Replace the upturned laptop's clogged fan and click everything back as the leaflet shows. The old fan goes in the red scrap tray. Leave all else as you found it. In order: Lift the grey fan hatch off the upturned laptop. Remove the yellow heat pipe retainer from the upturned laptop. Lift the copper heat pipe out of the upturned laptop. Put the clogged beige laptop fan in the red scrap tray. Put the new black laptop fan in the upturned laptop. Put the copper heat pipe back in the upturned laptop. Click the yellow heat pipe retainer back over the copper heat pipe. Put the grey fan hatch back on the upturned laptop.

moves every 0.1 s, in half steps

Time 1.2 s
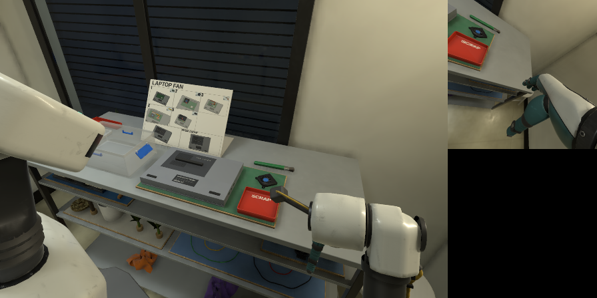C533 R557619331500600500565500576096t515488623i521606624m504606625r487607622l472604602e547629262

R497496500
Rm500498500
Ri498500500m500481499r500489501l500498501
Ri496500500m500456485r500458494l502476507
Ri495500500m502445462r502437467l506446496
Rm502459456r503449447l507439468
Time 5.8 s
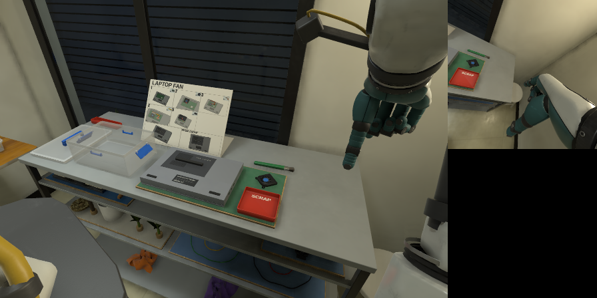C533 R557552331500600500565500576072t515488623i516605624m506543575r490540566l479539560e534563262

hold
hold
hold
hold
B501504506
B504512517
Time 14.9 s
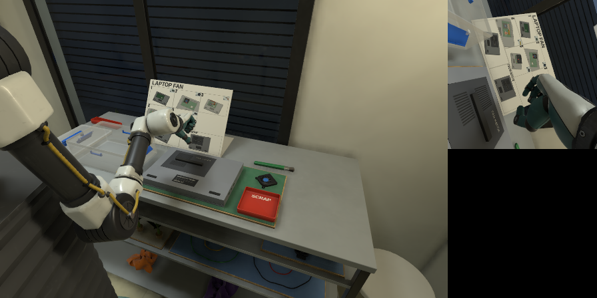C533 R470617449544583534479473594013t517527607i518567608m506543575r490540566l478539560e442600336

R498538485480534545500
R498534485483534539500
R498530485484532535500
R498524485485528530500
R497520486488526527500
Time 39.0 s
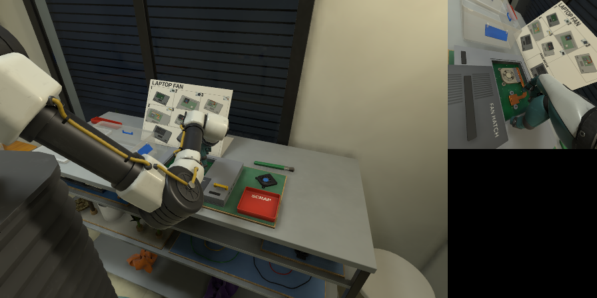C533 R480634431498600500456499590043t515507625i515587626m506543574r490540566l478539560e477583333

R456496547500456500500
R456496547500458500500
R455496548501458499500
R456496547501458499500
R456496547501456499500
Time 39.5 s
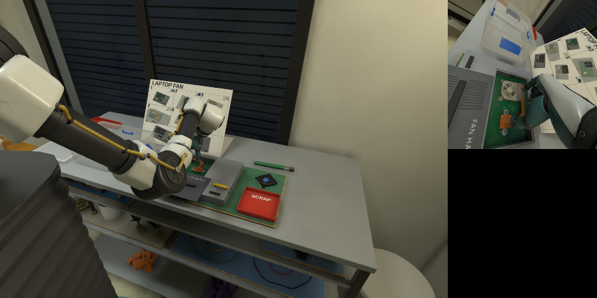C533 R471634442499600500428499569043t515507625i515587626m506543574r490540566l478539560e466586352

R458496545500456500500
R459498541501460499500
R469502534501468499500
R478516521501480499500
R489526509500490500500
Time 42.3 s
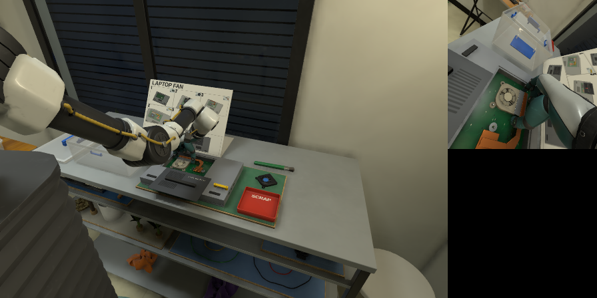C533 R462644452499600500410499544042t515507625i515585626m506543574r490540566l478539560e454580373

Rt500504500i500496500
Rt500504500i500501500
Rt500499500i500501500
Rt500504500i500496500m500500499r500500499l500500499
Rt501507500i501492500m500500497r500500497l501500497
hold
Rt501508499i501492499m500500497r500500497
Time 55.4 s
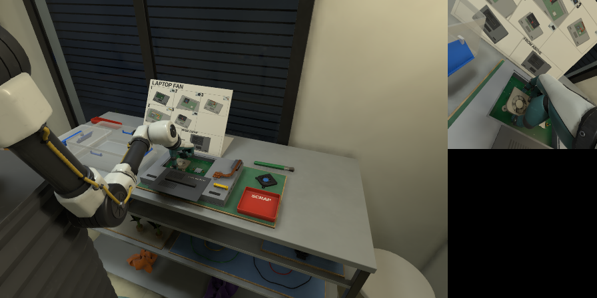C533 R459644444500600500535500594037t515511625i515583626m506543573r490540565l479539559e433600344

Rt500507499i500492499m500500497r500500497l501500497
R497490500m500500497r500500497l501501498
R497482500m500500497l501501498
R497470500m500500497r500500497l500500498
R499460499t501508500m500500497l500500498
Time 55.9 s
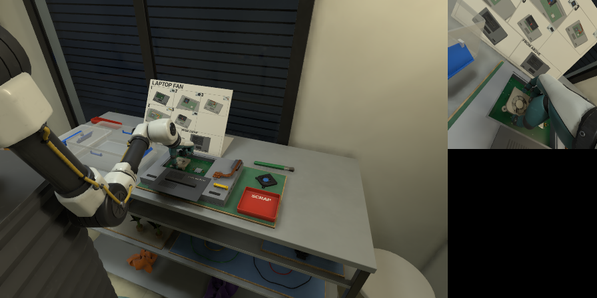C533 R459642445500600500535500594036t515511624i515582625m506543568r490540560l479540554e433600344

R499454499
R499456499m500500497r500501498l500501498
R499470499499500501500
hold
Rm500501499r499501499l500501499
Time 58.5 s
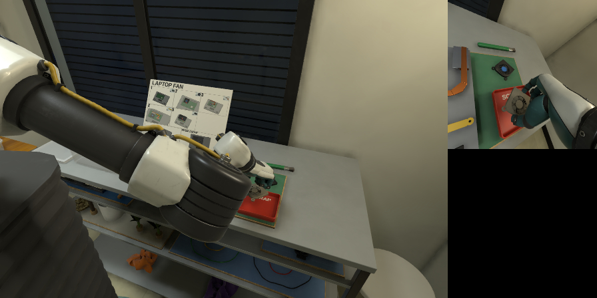C533 R531635395500600500590500544037t515511625i515582625m506544564r490543556l478542551e495556309

R515528487
R501522496
R497510500
hold
hold
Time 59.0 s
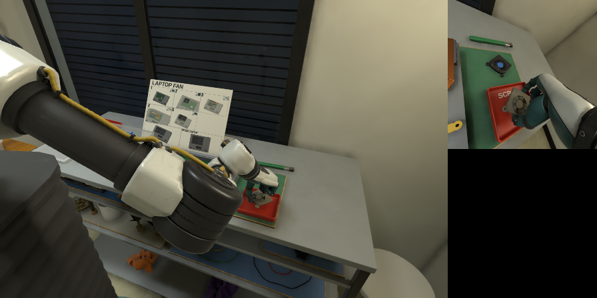C533 R533639393500600500591500542037t514512624i515583625m506544564r490543556l478542551e492561308

hold
R497516500t501507500i500492500
R494532500
R494540500
R496530502
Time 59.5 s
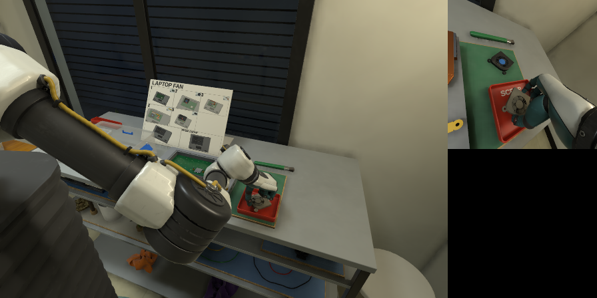C533 R532644393500600500591500542037t514511624i515582626m506544564r490543556l478542551e488568309

R497516500
R497506500
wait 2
Rt501506500i501494500
Rt500502500i500498500
Rt500499500i500501500
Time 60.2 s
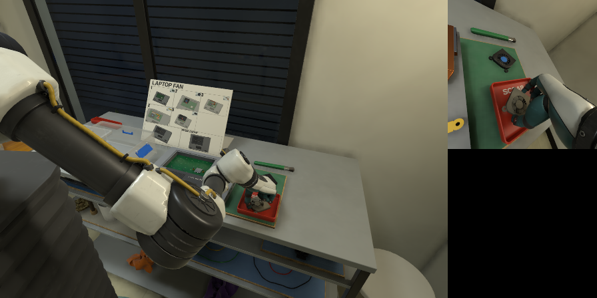C533 R532647393500600500591500542037t514511625i515582626m506544564r490543556l478542551e486571309

Rt500498500i500503500
hold
Rt500499500
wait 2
R499476501t500498500i500504500
R500456503
R505444515500502500500t500498500m500499503r500499502l500499501
R511450529i500500499m500500506r500500504l500499504
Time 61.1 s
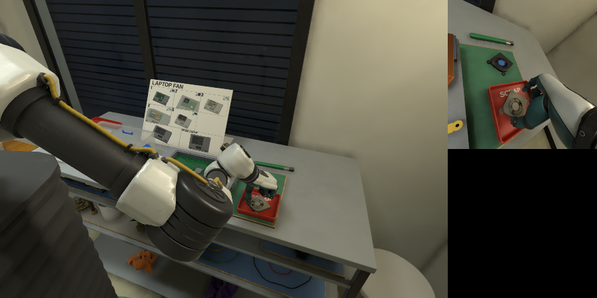C533 R532642393500600500591500542043t514507625i515588626m506544564r490543556l478542551e490565308

R522466556500506500500i500499500m500499507r500499504l500499503
R532482577500506500500m500500506l501499505
R539496593500508500500m500500505r500497504
R542498602499508499500r500498504l501499504
R537500598499508499500t501500500r500499504
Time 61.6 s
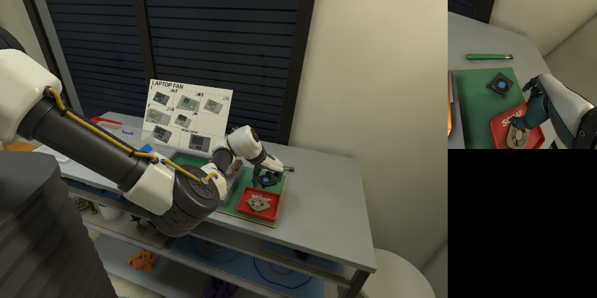C533 R541637410499600500593501536044t514507625i515587626m506543574r490540563l479539558e483577328

R530502580r500500502
R517504552500504497500r500500502l500500501
R508500524
hold
R497496497501500499500
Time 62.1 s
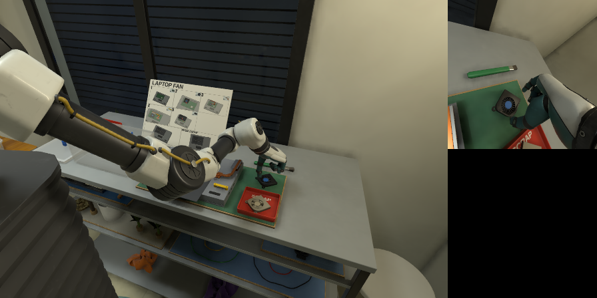C533 R545638422500600499594500533044t515507625i515587626m506544574r490540566l479539560e476579347

R497496497
hold
hold
hold
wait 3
R493508510
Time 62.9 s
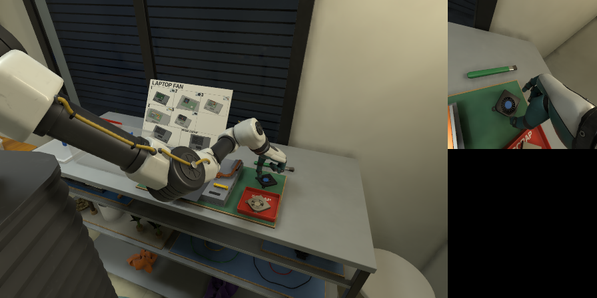C533 R545638422500600500594500534044t515507625i515587626m506544574r490540566l479539560e476580346

R488520522
R487536520
R490540510
R494536500
R499524499
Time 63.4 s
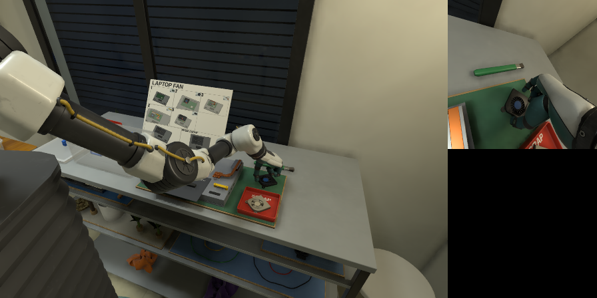C533 R544645425500600500594500534044t515507625i515587626m506544574r490540566l479539560e472581353

hold
hold
R497498497i500501500
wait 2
Rt500503500i500496500
hold
Rt500504500
Ri500496500
Rt500503500i500495500
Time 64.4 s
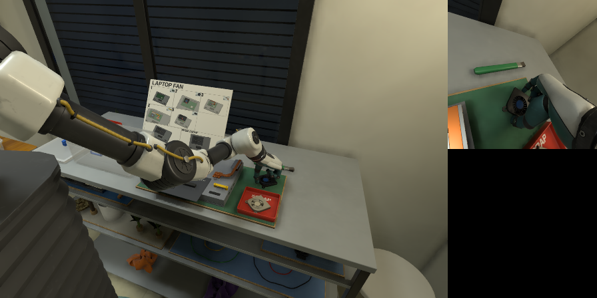C533 R544648425500600500594500534040t515509625i515584625m506544574r490540566l479539560e471581355

Rt500503500
Rt500504500i500495500
hold
Rt500499500i500499500
Rt500504500i501495500m500500499r500500499l500500499
Rt500507500i501492500m500500497r500500497l500500497
Rl501500497
R497492497t500508499i501492499m500500497r500500497
R497484497m500500497r500500497l501501498
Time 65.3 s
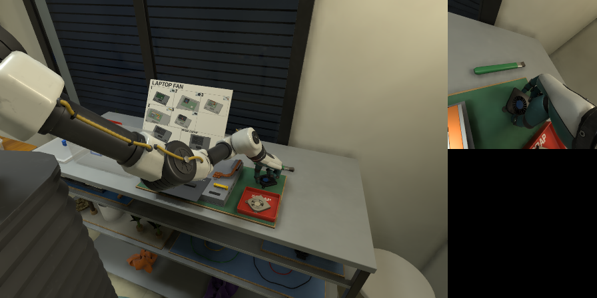C533 R544647425500600500594500533037t515511624i515582625m506544570r490540563l479539557e471581354

R499468499i500492499m500500497l500500498
R500448500m500500497r500500497l500500498
R497438500m500500497r500500497l500500498
R497438497
R496452499t501508500m500500497r500501498l500501498
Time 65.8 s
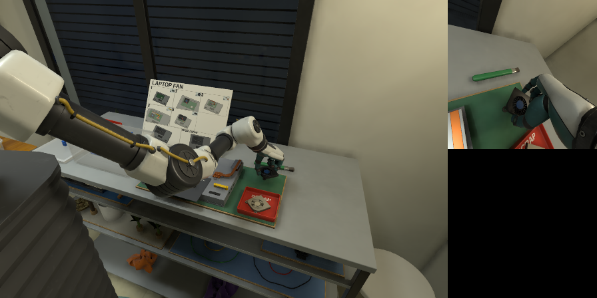C533 R544638425500600500594500533037t515511624i515582625m507544566r490540559l479540554e475580349

R497472497
hold
Rm500501499r500501499l500501499
hold
R494496500500498500500
R473496505500492500500r499502499
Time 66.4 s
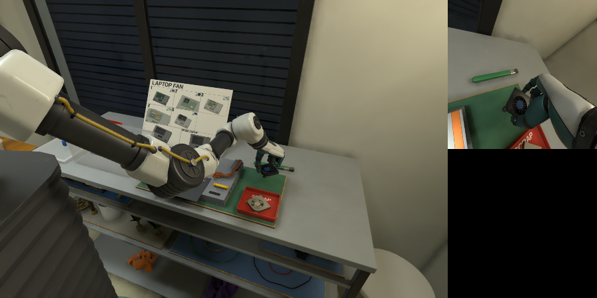C533 R543635425500600500594500534037t515511624i514582625m507545564r490541557l478541552e476579348

R445496512500484500500
R411496519500474500500
R388494524500468500500
R375494528500464500500
R372496528500464500500
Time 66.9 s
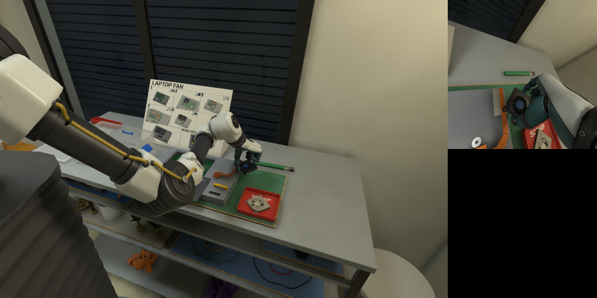C533 R521634430501600500584500554037t515511624i514582625m507545564r490543556l478541552e471585341

R372496528501462501500
R374498527499462501500
R374496530499462501500
R371496530500462500500
R374496530501464501500
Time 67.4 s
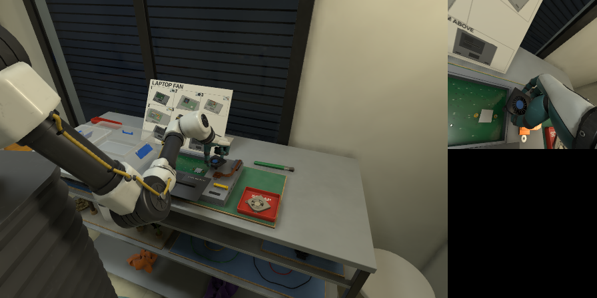C533 R492634437501600500564500577037t515511624i514582625m507545564r490543556l478541552e458594340

R372496528501464501500
R375496528499464501500
R378496528500464500500
R392502525500466500500t499508500
R413508520501472501500
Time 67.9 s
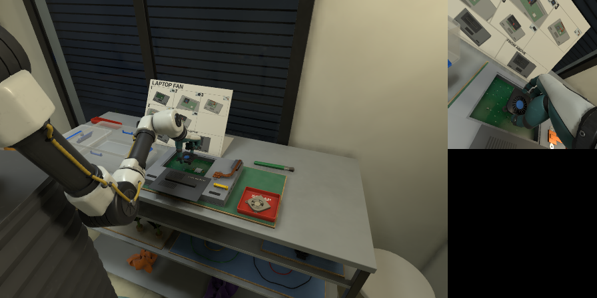C533 R465635443501600500540500592037t515511625i514582625m507545564r490543556l478541552e440599344

R445520512
R473530505
R490526499500498500500
hold
hold
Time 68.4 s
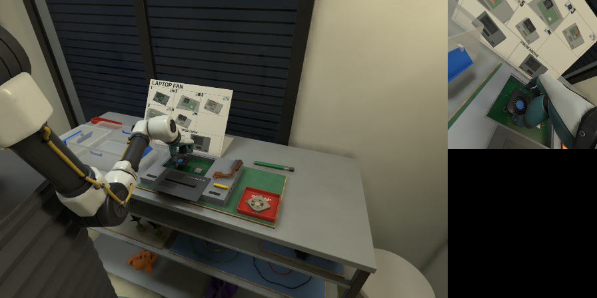C533 R459640444500600500535500594037t514511625i514582625m507545564r490543556l478541552e434600344

hold
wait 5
R497502503500500503500
R496506504502498504500
R497510503
R497510500t501508499
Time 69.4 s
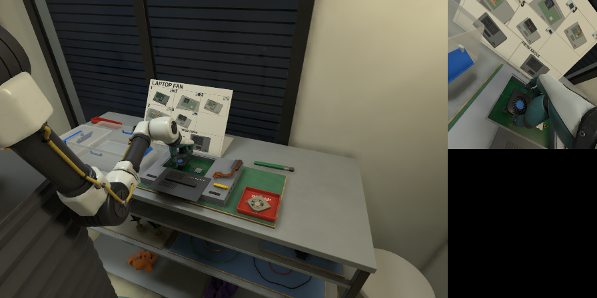C533 R459641445498600501534500594037t514511625i514582625m507545564r490543556l478541552e434600344

R499510499
R499508499
R499508499
R499508499
hold
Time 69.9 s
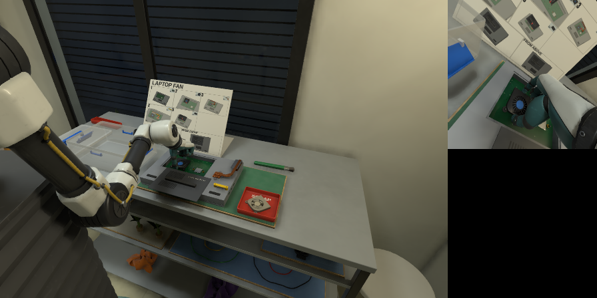C533 R459644445498600501534500594037t515511624i514582625m507545564r490543556l478541552e434600344

hold
hold
Rt500506500i501495500
Rt500502500i500498500
Rt500499500i500501500
Rt500497500i500503500
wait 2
Ri500501500m500500501r500500501l500500501
Rm500499505r500499502l500500503
Rm500500506r500498506
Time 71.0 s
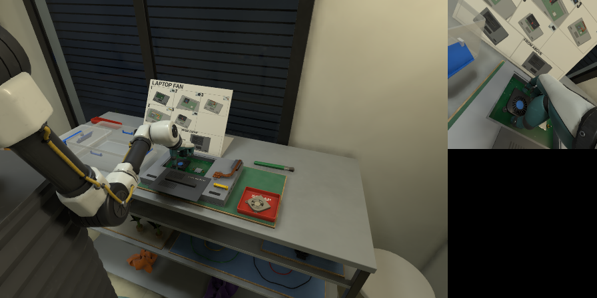C533 R459644445498600501534500594042t515507624i515585625m507544565r490542558l478541553e434600344

Rt500501500m500500506r500499504l501498505
Rm500500506r500500504l500499503
Rr500500503l500499502
R499484499t500497500i500503500l500500502
R499462499t500497500r500500502
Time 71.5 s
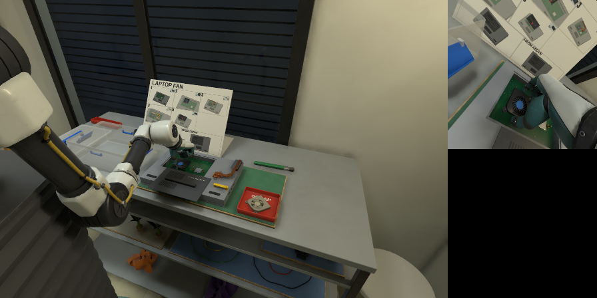C533 R459644445498600501534500594041t515508624i515585625m506544573r490541563l478540557e434600344

R506444497r500500502
R520438496500502500500m500500501
R549452491r500499501
R583472487499506499500l501499501
R610490482499506499500
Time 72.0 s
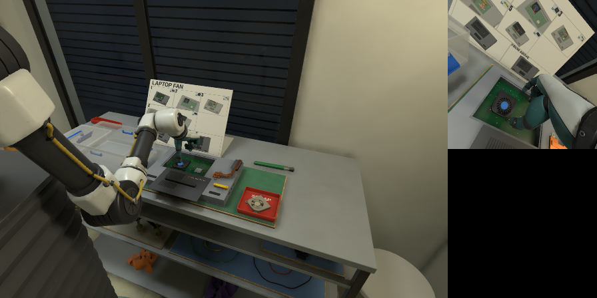C533 R465633444498600501535500594046t515505624i515588625m506544574r490541566l478540559e443598344

R621496482499508499500
R625498480501508499500
R624496482501508499500
R622496480501508499500
R618496482500506497500
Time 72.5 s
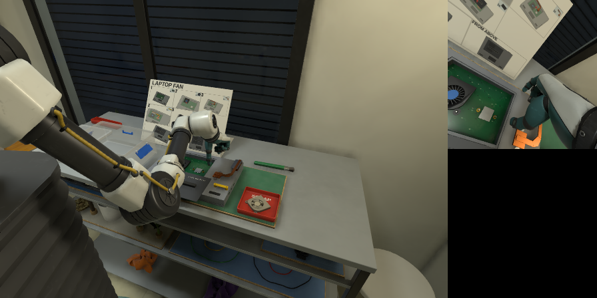C533 R497633440499600501541500591046t515505624i515588625m506544575r490540566l479539559e465590340

R606496484500506497500
R583498487500506497500
R552498491
hold
R504496498
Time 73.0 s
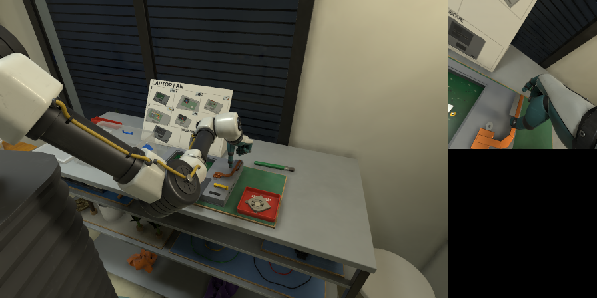C533 R514634437500600500545500590046t515505624i515588625m506544575r490540566l479539559e474583340

hold
hold
R497512497500504500500
R494524497500506500500
R494530497
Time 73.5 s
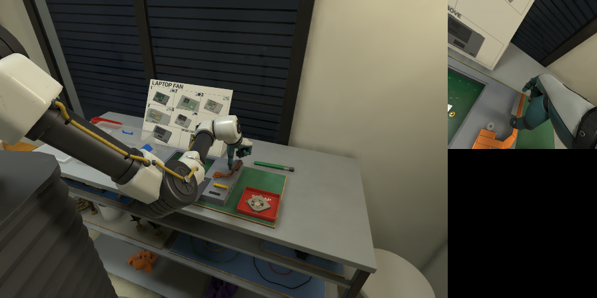C533 R514636437500600500546500589046t515505624i515588625m506544575r490540566l479539559e473584340

R496522499
hold
hold
R497498500
hold
hold
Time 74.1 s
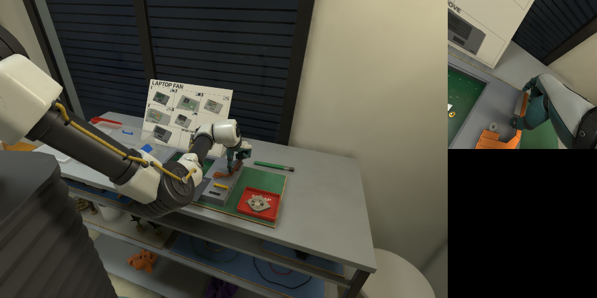C533 R514639437500600500547499588046t515505624i515588625m506544575r490540566l479539559e471585341

Rt500505500i500494500
hold
Ri500494500
Rt500505500i500496500
hold
Rt500499500i501500500
Rt501504500i501495500m500500499
Rt501508500i501491500m500500497r500500497l500500497
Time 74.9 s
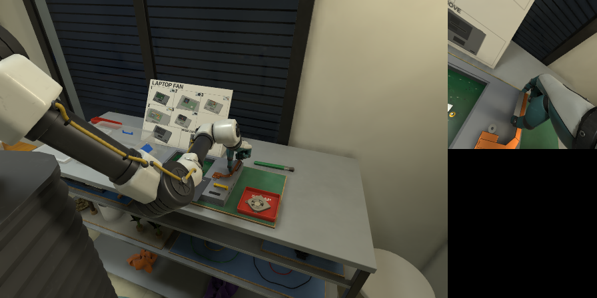C533 R514639437500600500547500588039t515509624i515581625m506544574r490540566l479539559e471585341

Rl501500497
R499498499t500509500m500500497r500500497
Ri500492499m500500497r500500497l501501498
R500498497500498500500m500500497l501500498
R500496497m500500497r500500497l500500498
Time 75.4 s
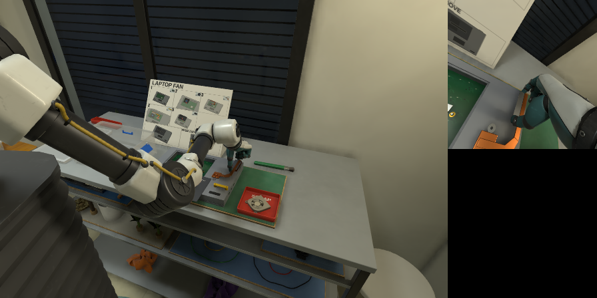C533 R514639437500600500547500588037t515510625i515580625m507544569r490540562l479540555e471585341

R500492497m500500497r500500497l500500498
R499486499
R497480500m500500497r500501498l500501498
R497478500
hold
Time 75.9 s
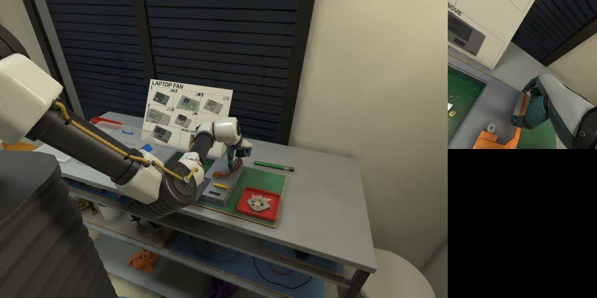C533 R514637437500600500546500589037t515509625i515580625m507544565r490541558l479540552e473585340

Rm500501499r500501499l500501499
hold
hold
R490490502500492500500r500501499
R479484505500484500500
R468484508500472500500
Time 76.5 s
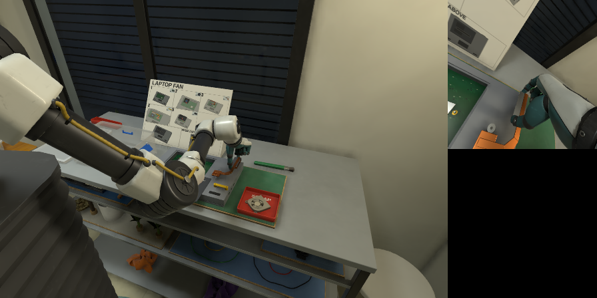C533 R513635437500600500542500591038t515509625i515580625m507545564r490542557l478541552e473584340

R458490510500464503500
R451494512500458503500
R448496515500458503500
R448496515499458501500
R450496513499458501500
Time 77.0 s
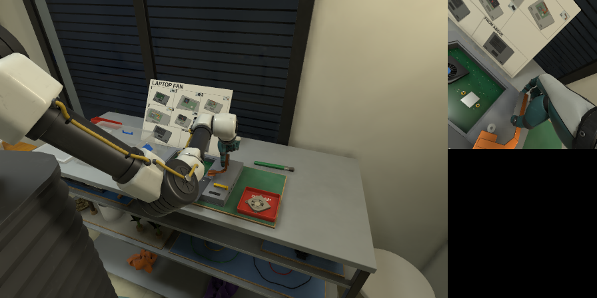C533 R504635440499600500515500599038t515509625i515580625m507545564r490542557l478541552e473584341

R450496513499456501500
R451496514500456503500
R451496514499458504500
R451494514499458504500
R448494512497458503500
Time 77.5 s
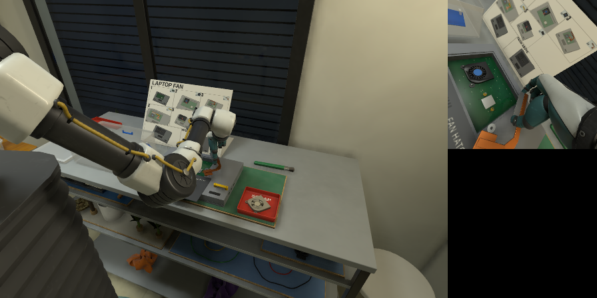C533 R491635444497600498477501597038t515509625i515580625m507545564r490542557l478541552e471584347

R450496513499456501500
R450496513500458503500
R450496513500458503500
R450494513500458503500
R450496513499458501500
